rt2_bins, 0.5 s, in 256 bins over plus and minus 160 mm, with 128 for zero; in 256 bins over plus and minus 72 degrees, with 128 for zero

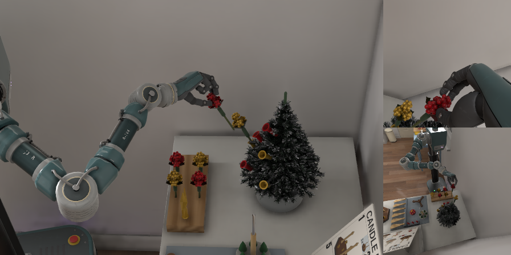R 664 -86 339, 71 -6 -70, 52 72 46, 19, tips 15 30 124, 24 65 125, 6 63 125, -10 42 56, -22 41 51. Camera 466 -1380 1530, 7 70 -71, 98 -17 -6

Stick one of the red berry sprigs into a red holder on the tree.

0 148 113 136 118 121 136 245 129 128 128 128 128 128 129 128 127 128 129 128 128 128 128
